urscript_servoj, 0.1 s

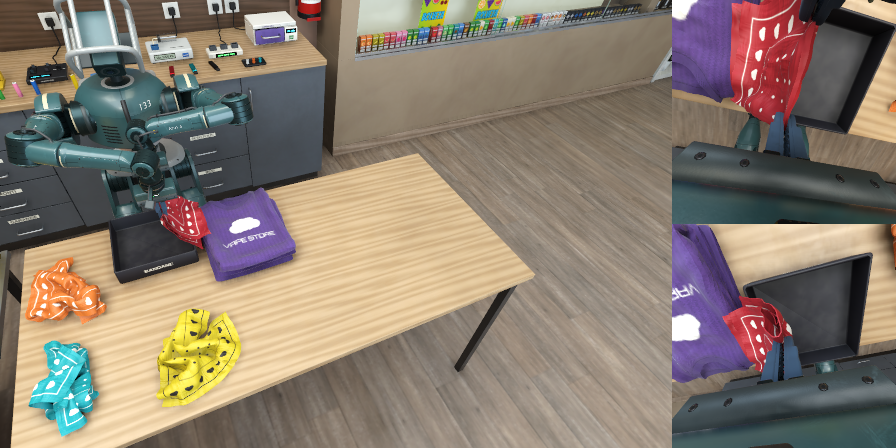R joints 110 7 -104 79 -63 85 68, 451 21 188, -10 -1 -99, 0 -100 1, 3. L joints 109 21 -94 121 100 -84 99, 328 23 186, 11 1 -99, -1 -100 -1, 4. Torso joints 352. Base. Camera 1478 75 1102, -61 33 -72, 43 90 6
servoj([1.9122, 0.1232, -1.8218, 1.3805, -1.1056, 1.4886, 1.1846]) # right
rq_move(247) # right
servoj([1.9070, 0.3591, -1.6460, 2.1129, 1.7535, -1.4726, 1.7289]) # left
rq_move(246) # left
set_torso([0.352])
set_base([0.000, 0.000, 0.0000])

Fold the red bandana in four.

servoj([1.8976, 0.1839, -1.8357, 1.4414, -1.1289, 1.4549, 1.1798]) # right
rq_move(255) # right
servoj([1.8843, 0.2929, -1.6636, 2.0737, 1.7312, -1.4600, 1.7533]) # left
rq_move(240) # left
